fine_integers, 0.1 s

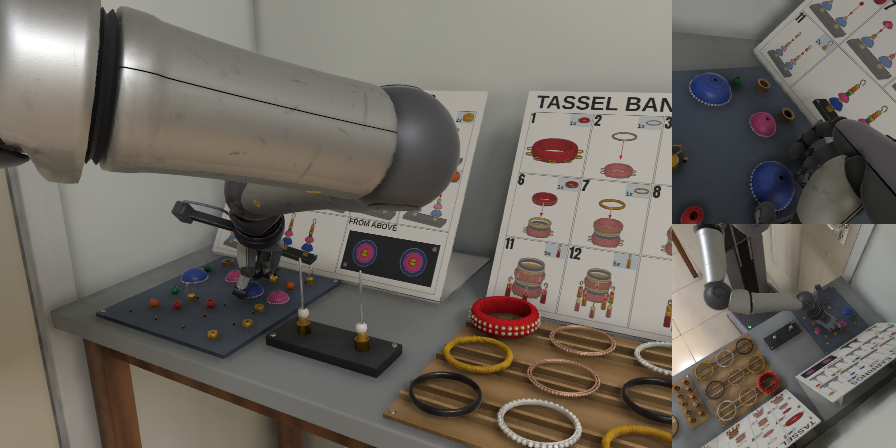R 537 -1 814, -6 25 -97, 97 23 0, 30, tips 13 10 91, 13 69 91, 6 37 62, -8 34 55. Base. Camera -114 -461 1143, 86 42 -29, 43 -90 -3
53669,-140,81361,-18194,-22908,-2411,3050,1282,961,9075,1313,6867,9096,566,3675,6200,-843,3387,5519,0,0,0

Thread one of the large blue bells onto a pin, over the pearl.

53592,-168,80445,-18201,-22904,-2414,3016,1274,930,9050,1316,6873,9092,568,3676,6211,-843,3345,5499,10,-17,-1
